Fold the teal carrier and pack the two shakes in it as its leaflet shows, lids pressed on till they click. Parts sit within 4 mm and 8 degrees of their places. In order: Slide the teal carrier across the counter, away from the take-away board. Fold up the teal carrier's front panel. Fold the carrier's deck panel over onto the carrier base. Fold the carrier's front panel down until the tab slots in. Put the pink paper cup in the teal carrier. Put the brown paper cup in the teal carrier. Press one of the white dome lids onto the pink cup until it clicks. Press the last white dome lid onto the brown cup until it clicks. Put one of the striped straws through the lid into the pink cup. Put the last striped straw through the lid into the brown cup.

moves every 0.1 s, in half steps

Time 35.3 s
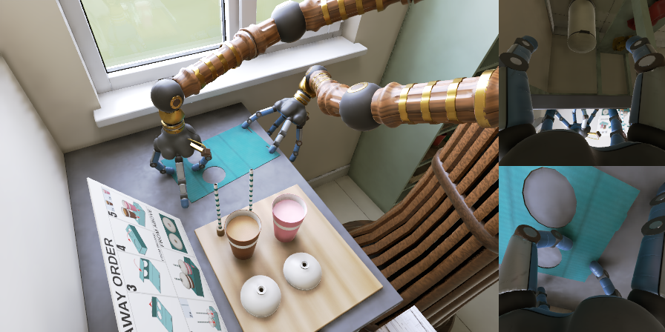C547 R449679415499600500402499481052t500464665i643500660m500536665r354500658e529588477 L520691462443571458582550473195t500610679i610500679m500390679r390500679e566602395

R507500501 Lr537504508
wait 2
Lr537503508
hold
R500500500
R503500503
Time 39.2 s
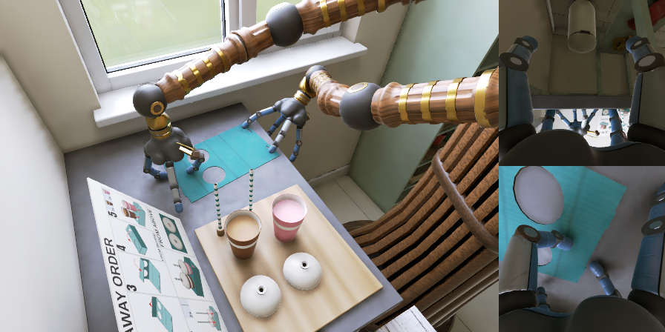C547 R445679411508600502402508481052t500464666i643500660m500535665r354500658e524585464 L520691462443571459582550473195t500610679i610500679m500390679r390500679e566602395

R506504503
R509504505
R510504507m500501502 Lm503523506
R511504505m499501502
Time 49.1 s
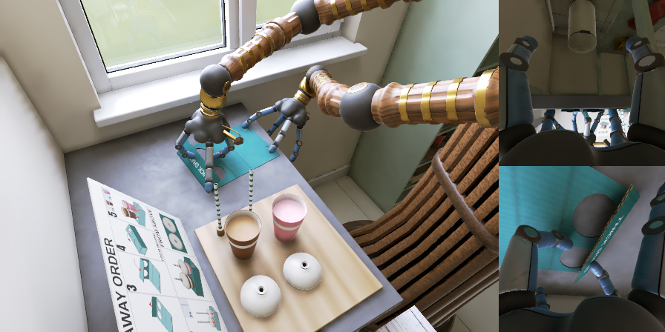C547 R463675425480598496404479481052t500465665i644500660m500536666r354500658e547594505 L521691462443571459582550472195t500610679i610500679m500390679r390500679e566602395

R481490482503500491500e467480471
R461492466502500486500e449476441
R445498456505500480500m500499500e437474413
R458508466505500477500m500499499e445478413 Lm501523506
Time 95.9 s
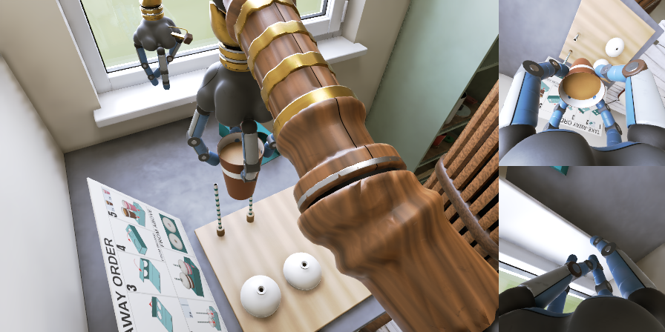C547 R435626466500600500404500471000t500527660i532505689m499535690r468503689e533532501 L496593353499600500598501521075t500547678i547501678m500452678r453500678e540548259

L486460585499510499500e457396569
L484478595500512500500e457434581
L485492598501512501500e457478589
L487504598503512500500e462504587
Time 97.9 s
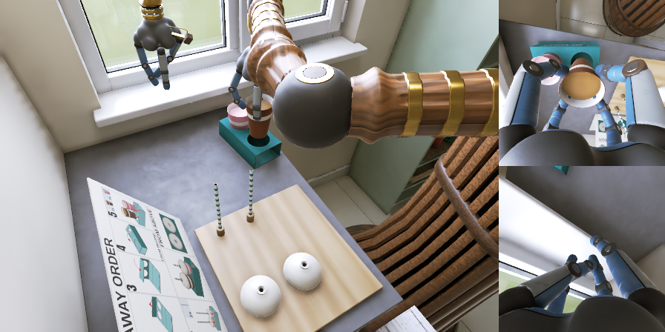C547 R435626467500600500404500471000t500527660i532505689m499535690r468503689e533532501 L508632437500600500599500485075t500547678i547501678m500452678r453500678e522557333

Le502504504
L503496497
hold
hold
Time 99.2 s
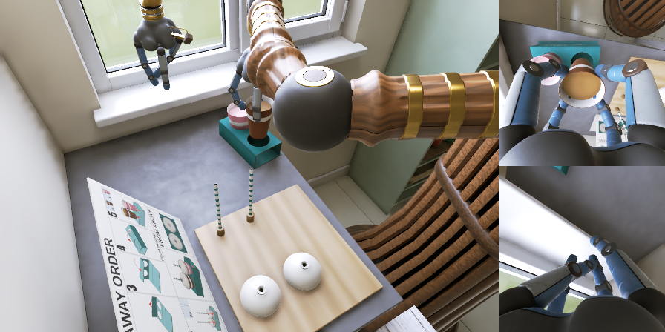C547 R435626467500600500404500471000t500527660i532505689m499535690r468503689e533532501 L508632437500600500599500485075t500548678i547501678m499452678r453501678e522557333

L504524498496500502500
L504538498
L503546497499500501500
L503550497e506526508
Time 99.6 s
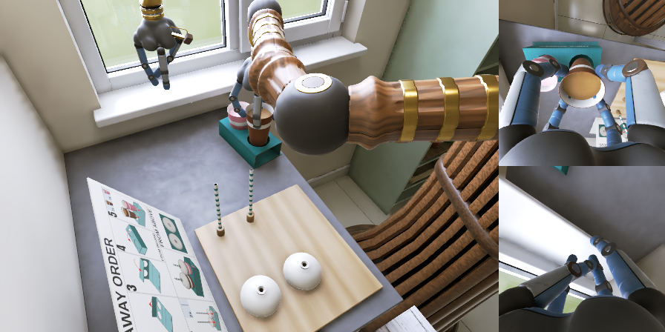C547 R435626467500600500404500471000t500527660i532505689m499535690r468503689e533532501 L508641437500600498599500485075t500548678i547501678m499453678r453501678e523562335

L503548497e506524508
L503538497e504518507
L503526497
L503518497
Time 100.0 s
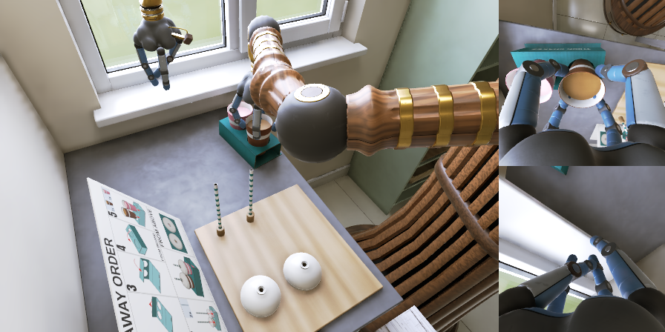C547 R435626467500600500404500471000t500527660i532505689m499535690r468503689e533532501 L508651437499600498599500485075t500548678i547501678m499453678r453501678e524566336

L504514498
L504508498
L501502499t500495498i494500498m501507498r505501498
Lt500498500i498500500m500502500r502500500
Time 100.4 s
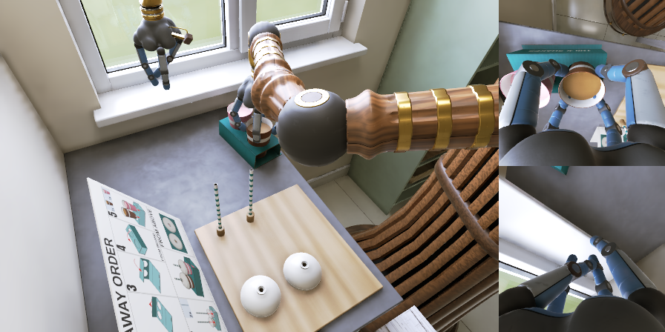C547 R435626467500600500404500471000t500527660i532505689m499535690r468503689e533532501 L508654437499600498599500485076t500548678i547501678m499453678r453501678e525567336

Lt500501500i501500500m500499500r499500500
Lt500501500i501500500m500499500r499500500
Lt500502500i502500500m500498500r498500500
Lt500502500i502500500m500498500r498500500
Lt500506500i506500500m500494500r494500500
L503498497t500509500i510499500m500491500r491500500
Lm501492500
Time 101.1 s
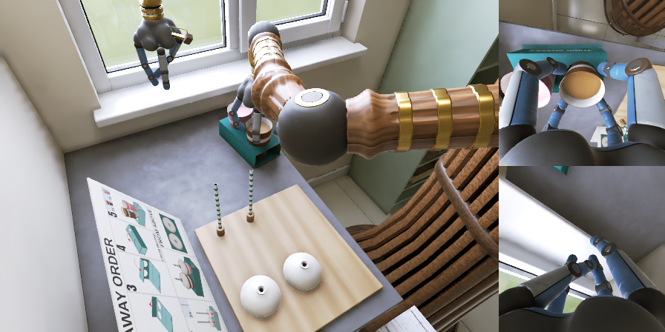C547 R435626467500600500404500471000t500527660i532505689m499535690r468503689e533532501 L508653437499600498599500485090t500555679i553501678m499446678r446501678e525567336

Lr494499501
hold
Lm500499500
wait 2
L503486497
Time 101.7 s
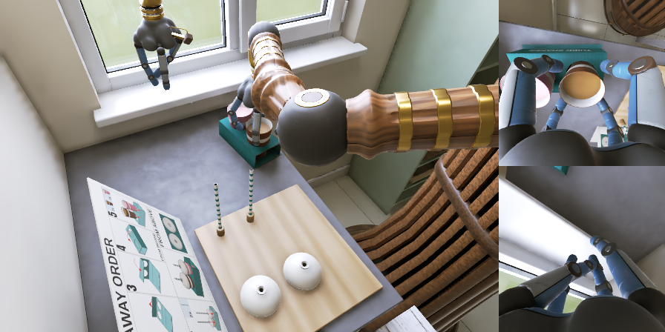C547 R435626467500600500404500471000t500527660i532505689m499535690r468503689e533532501 L508653437499600498599500485099t500559679i559500678m500441679r441500679e525567336

L503472497
L501456499
L503448500e494472503
L504454498
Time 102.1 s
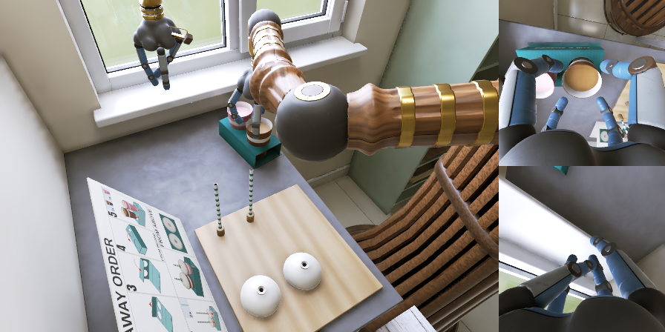C547 R435626467500600500404500471000t500527660i532505689m499535690r468503689e533532501 L508645437499600498599501485099t500559679i559500678m500441679r441500679e524563335

L503468497
L503484497
hold
hold
Lt500501500i501500501m500499500r499500500
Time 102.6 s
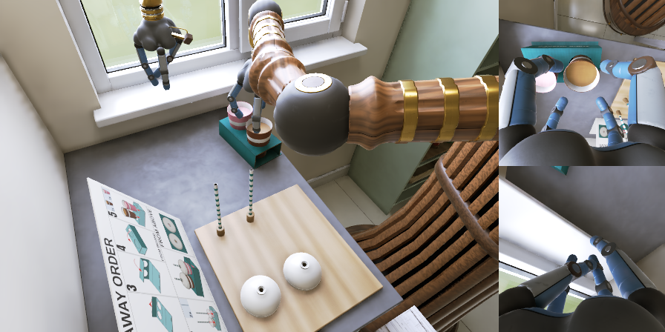C547 R435626467500600500404500471000t500527660i532505689m499535690r468503689e533533501 L508641437499600498599500485099t500559679i559500678m500441679r441500679e523561335

Lt500508502i514500503m500492502r488500502
Lt500524504i541500502m500476504r463500502
Lt500539502i564500492m500463502r434500491
Lt500541498i571500477m500461499r427500477
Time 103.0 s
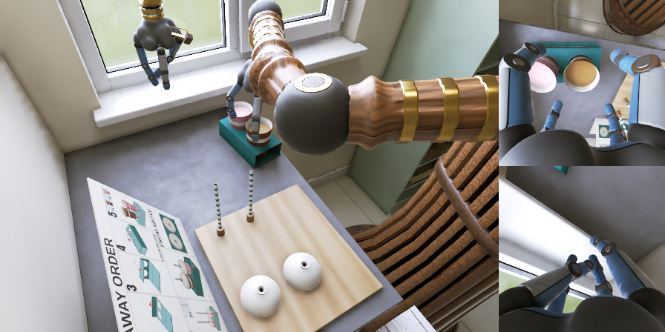C547 R435626467500600500404500471000t500527660i532505689m499535690r468503689e533532501 L509641437499600498599500485158t500590682i608500679m500413682r392500679e523561335

Lt500526497i546500479m500471497r450500478
Lt500513497i522500486m500484497r478500486
Lt500505499i510500492r492500493
Lt500503499
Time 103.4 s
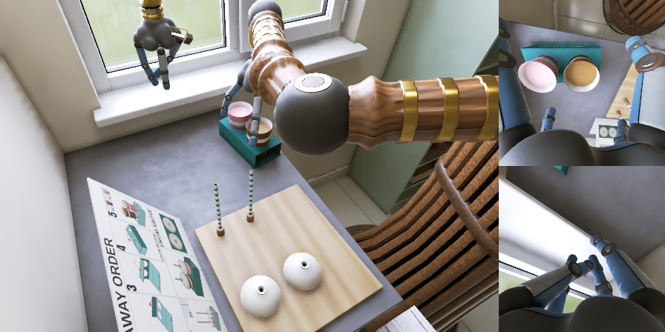C547 R435626467500600500404500471000t500527660i532505689m499535690r468503689e533532501 L509641437499600498599500485195t500610679i644500659m500391679r357500660e523561335

L501496496t500493500m500502500
L504490484t500486500m500508500
L509482470m500511500
L514470447t500491499m500510499
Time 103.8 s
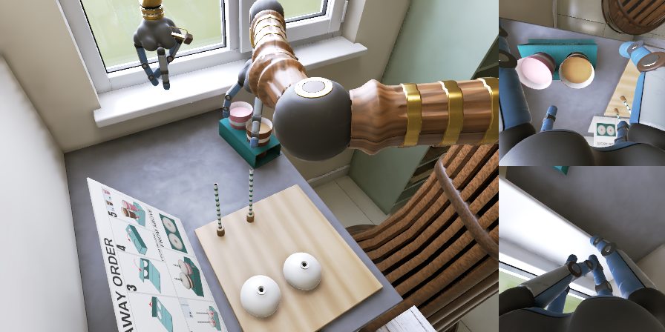C547 R435626467500600500404500471000t500527660i532505689m499535690r468503689e533532501 L510638432499600498599501485178t500597679i647500657m500400680r355500658e523560331

L519458427t500494500m500510499e494482431
L522452416t500495500m500511500e495474421
L523450412t500495500m500512500e499478419
L521450413500500497500t500494500m500512500e503482418
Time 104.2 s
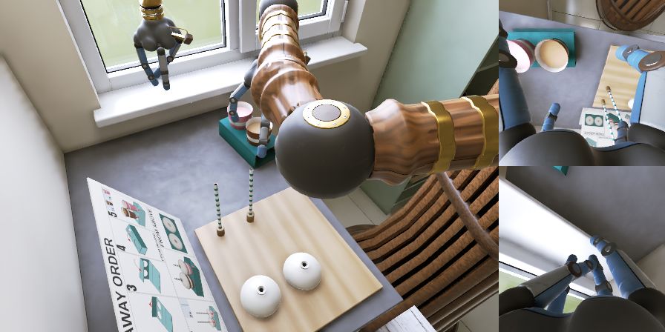C547 R435626467500600500404500471000t500527660i532505689m499535690r468503689e533532501 L514628414498600499599501485157t500590679i647500657m500414679r355500658e522555313

L521450413t500493500m500511500e507482419
L523450412t500493500m500512500e512482418
L523450412t500493500m500512500e514476417
L521450410t500492500m500512500e519476416
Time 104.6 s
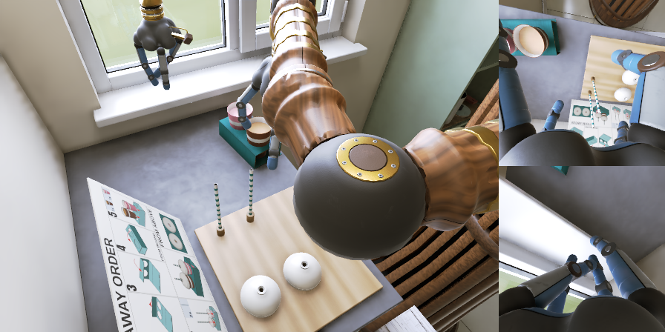C547 R435626467500600500404500471000t500527660i532505689m499535690r468503689e533532501 L518617395499600500599501485134t500582679i647500657m500428679r355500658e524550293

L521450410t500492500m500512500e523478417
L523450412499500499500t500492500m500512500e527480419
L523450412t500492500m500512500e530476421
L521450410t500491500m500512500
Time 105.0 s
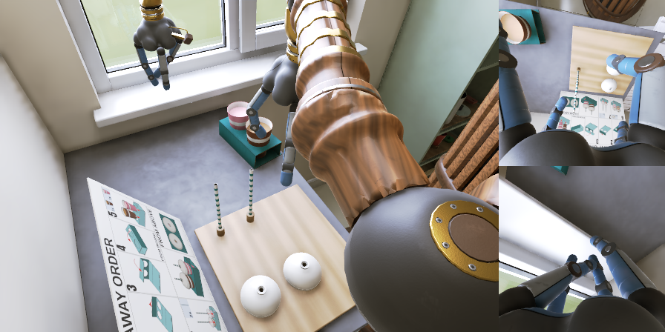C547 R435626467500600500404500471000t500527660i532505689m499535690r468503689e533533501 L523606375499600500599501485111t500571679i647500657m500441679r355500658e531545274

L523450412t500488500m500512500
L523448412500500497500t500488500m500512498
L521450410t500488500m500512494e547480424
L520450412t500488500m500512490e557446422
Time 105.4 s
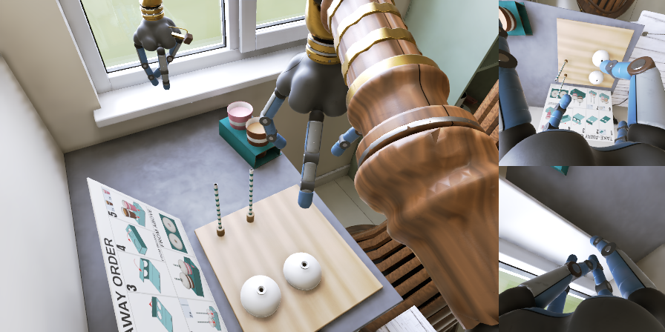C547 R435626467500600500404500471000t500527660i532505689m499535690r468503689e533533501 L527595356499600501599501484081t500557679i647500657m500456675r355500658e541541256

L523450412t500488500m500511488e566432422
L523450412t500488495m500512489e569454427
L520454415t500488490m500510493e566480436
L518488426t500489488m500504497e558508444
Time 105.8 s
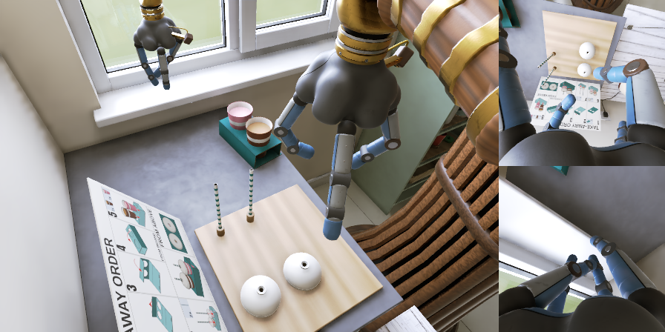C547 R435626467500600500404500471000t500527660i532505689m499535690r468503689e533533501 L532585337499600500599501484051t500541672i647500657m500470663r354500658e557530239

L515530443t500488488m500504499e545530458
L508568469t500490495m500501500e523544478
L503590491t500498502i498500502m500504498r502500502
L501598501t500505504i499500500m500501500r499500500
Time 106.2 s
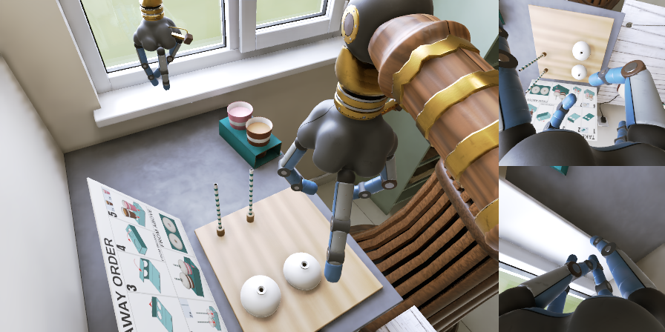C547 R435626466500600500404500471000t500527660i532505689m499535690r468503689e532533501 L533602331500600500599500484040t500532667i646500658m500472662r355500658e564539232

L501598501t500501498
L503598500t500497495e504562501
L504598498t500495496i503500497e506556503
L504598498e507556504
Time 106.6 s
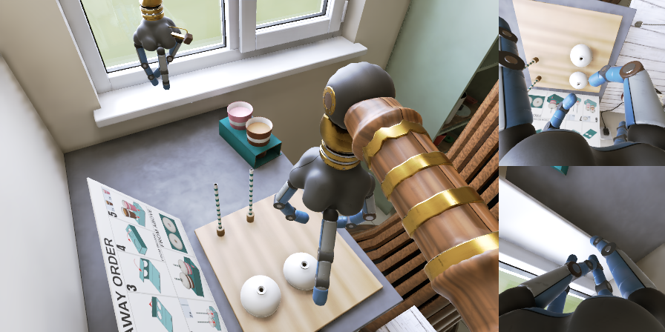C547 R435626467500600500404500471000t500527660i532505689m499535690r468503689e533533501 L533624331501600500599499484039t500530663i641500662m500472663r354500657e565553232

L503600500t500498499m500501499r501500501e509562505
L503600500t500497498i503500497m500505498r503500502e510558504
L503598500t500498500i505500496m500500501r501500500e510556507
L501592499m500499501r499500499e510552507
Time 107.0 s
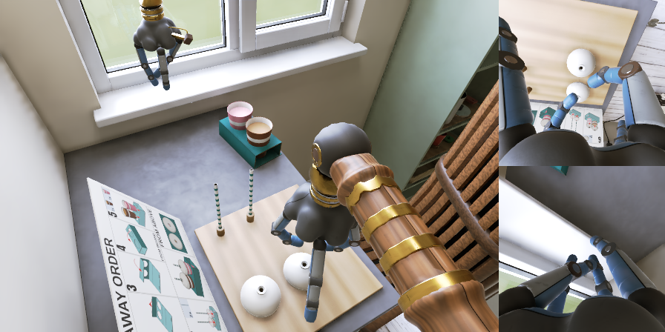C547 R435626466500600500404500471000t500527660i532505689m499535690r468503689e533533501 L533647331501600500599499484034t500528662i641500662m500474662r356500659e567566233

L503584500i505500496e509546508
L503564500i504500496e507534507
L503540500i502500498
L501518501
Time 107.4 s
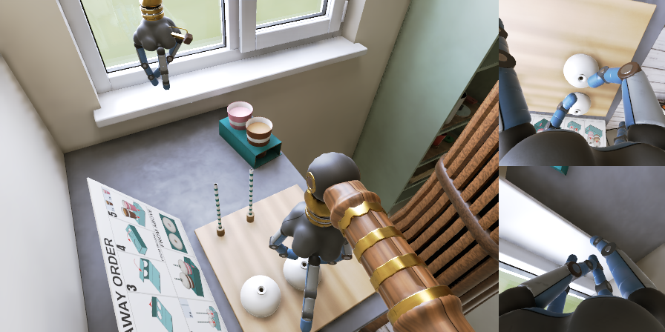C547 R435626467500600500404500471000t500527660i532505689m499535690r468503689e532532501 L533659331500600500599500484036t500528663i645500658m500473663r353500657e569574235

hold
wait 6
L503500500
L501500501
L501500501
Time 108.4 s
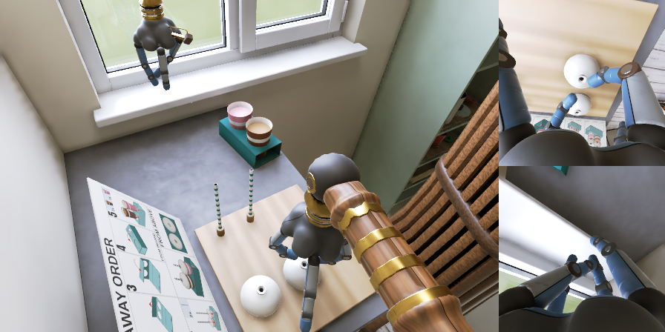C547 R435626467500600500404500471000t500527660i532505689m499535690r468503689e532533501 L533660331500600500599500484036t500528663i646500658m500473663r354500657e569574235

hold
hold
L503508500
L506518500
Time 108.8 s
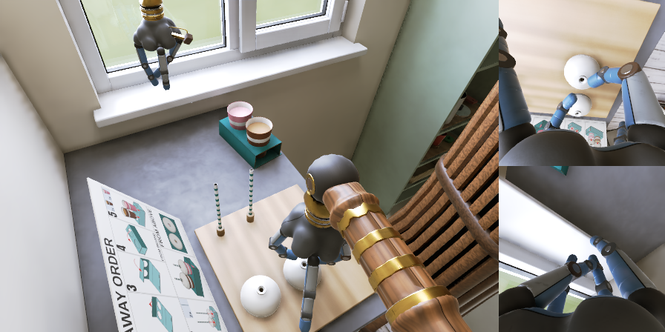C547 R435626467500600500404500471000t500527660i532505689m499535690r468503689e532533501 L533662331500600500599500484036t500528663i646500658m500473663r354500657e569575235

L506526500
L503532500
L501528499
L503520500
